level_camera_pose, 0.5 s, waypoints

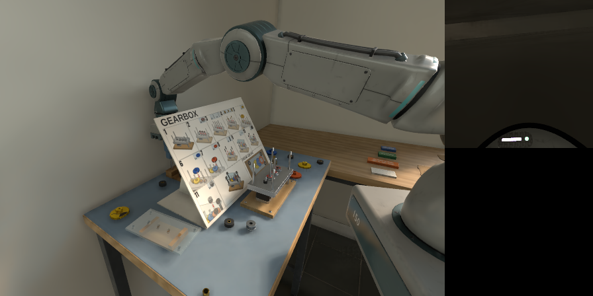R -190 294 681, 0 100 -1, 57 1 82, 6. Base. Camera 1231, -1 37 93, 100 1 0
R452574420500600499557501582006 B500500500

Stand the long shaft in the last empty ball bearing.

R452565420499600499557501582000
